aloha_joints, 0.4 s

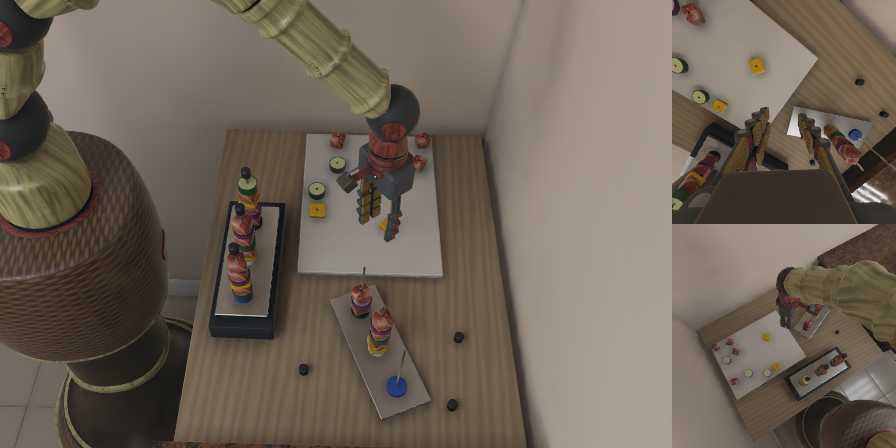R joints 9 22 30 86 0 42 -37, 624 -90 178, 0 0 -100, 48 -88 0, 47. Torso joints 352. Base. Camera 439 -770 1138, 9 58 -81, 99 -13 1
[0.151, 0.381, 0.525, 1.494, -0.006, 0.738, -0.647, 0.35, 0.352, 0.000, 0.000, 0.000]

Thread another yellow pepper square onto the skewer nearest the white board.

[0.037, 0.518, 0.543, 1.402, 0.005, 0.668, -0.760, 0.35, 0.352, 0.000, 0.000, 0.000]
